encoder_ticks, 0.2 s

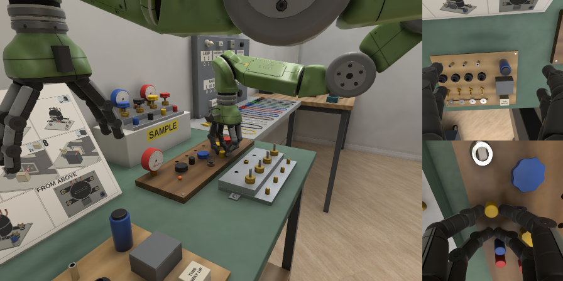R joints -7 15 13 70 139 120 150, 542 -137 21, 0 0 -100, 100 -7 0, 17, tips 18 -17 147, 18 16 147, -18 8 147, -18 -6 147. L joints 16 -2 73 39 124 143 -162, 529 324 193, 0 0 -100, 0 -100 0, 126, tips 18 74 147, 18 -74 147, -18 -74 147, -18 74 147. Torso joints 834. Base. Camera 156 473 323, 55 -76 -35, -81 -59 0
1964,2223,2191,2840,3630,3416,3758,17,18,-17,147,18,16,147,-18,8,147,-18,-6,147,2226,2027,2878,2495,3458,3673,208,126,18,74,147,18,-74,147,-18,-74,147,-18,74,147,834,0,0,2048

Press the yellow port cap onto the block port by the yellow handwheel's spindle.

1964,2223,2191,2840,3630,3416,3758,8,18,-12,145,18,9,145,-18,3,144,-18,1,144,2227,2026,2878,2495,3457,3673,207,126,18,74,147,18,-74,147,-18,-74,147,-18,74,147,834,0,0,2048
